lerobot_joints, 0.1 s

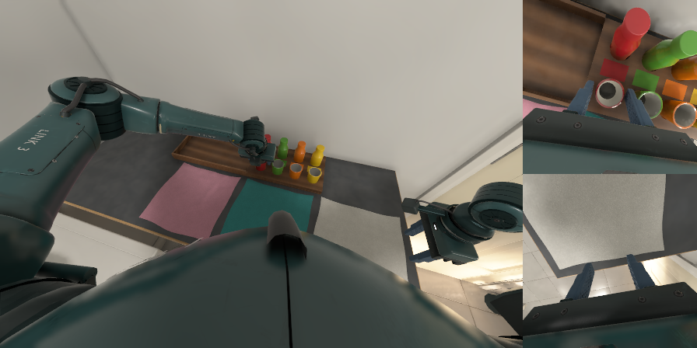R joints 34 93 -59 134 72 -71 -34, 274 -360 76, 1 -2 -100, 98 -19 2, 56. L joints 88 21 -112 92 -120 59 -101, 539 54 58, 43 -5 -90, -11 -99 1, 53. Torso joints 503. Base. Head 6 52. Camera 104 8 529, 62 6 -78, 10 -99 0
{"right_j1.pos": 34.4, "right_j2.pos": 93.3, "right_j3.pos": -59.4, "right_j4.pos": 134.4, "right_j5.pos": 72.4, "right_j6.pos": -70.8, "right_j7.pos": -33.6, "right_grip.pos": 51, "left_j1.pos": 87.6, "left_j2.pos": 20.8, "left_j3.pos": -112.0, "left_j4.pos": 91.7, "left_j5.pos": -120.4, "left_j6.pos": 58.9, "left_j7.pos": -101.5, "left_grip.pos": 48, "t1.pos": 503.0, "forward.pos": 0.0, "left.pos": 0.0, "turn_left.pos": 0.0, "pan.pos": 5.8, "tilt.pos": 51.6}

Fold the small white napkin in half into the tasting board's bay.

{"right_j1.pos": 34.4, "right_j2.pos": 93.3, "right_j3.pos": -59.4, "right_j4.pos": 134.4, "right_j5.pos": 72.4, "right_j6.pos": -70.8, "right_j7.pos": -33.6, "right_grip.pos": 51, "left_j1.pos": 88.2, "left_j2.pos": 21.3, "left_j3.pos": -111.7, "left_j4.pos": 92.9, "left_j5.pos": -120.1, "left_j6.pos": 59.5, "left_j7.pos": -101.3, "left_grip.pos": 54, "t1.pos": 503.1, "forward.pos": 0.0, "left.pos": 0.0, "turn_left.pos": 0.0, "pan.pos": 5.8, "tilt.pos": 51.6}
